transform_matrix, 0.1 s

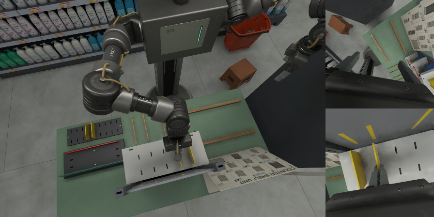R 603 -141 347, 35 0 -94, -1 -100 0, 3. L 381 380 508, 0 0 -100, 71 -70 0, 110. Base. Camera 667 -220 1109, -35 8 -93, 23 97 -1
right matrix: 0.936 -0.009 0.351 0.603 -0.007 -1.000 -0.005 -0.141 0.351 0.002 -0.936 0.347; gripper: 0.003
left matrix: 0.705 0.710 0.000 0.381 0.710 -0.705 -0.002 0.380 -0.002 0.001 -1.000 0.508; gripper: 0.110
base: 0.000 0.000 0.000

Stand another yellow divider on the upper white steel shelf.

right matrix: 0.933 -0.009 0.359 0.603 -0.006 -1.000 -0.008 -0.140 0.359 0.005 -0.933 0.337; gripper: 0.000
